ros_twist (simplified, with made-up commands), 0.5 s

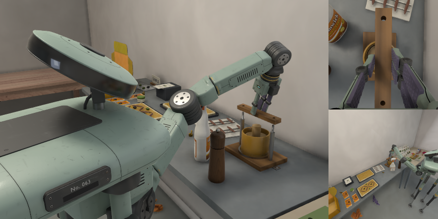R 848 -38 207, 18 32 -93, 95 -28 9, 31. Base. Camera -223 -600 621, 66 67 -33, 70 -71 -3

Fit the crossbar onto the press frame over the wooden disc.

twist: {linear: {x: 0.001, y: 0.002, z: -0.011}, angular: {x: 0.03, y: 0.04, z: 0.00}}
gripper: {position: 0.016}
cmd_vel: {linear: {x: 0.000, y: 0.000}, angular: {z: 0.000}}
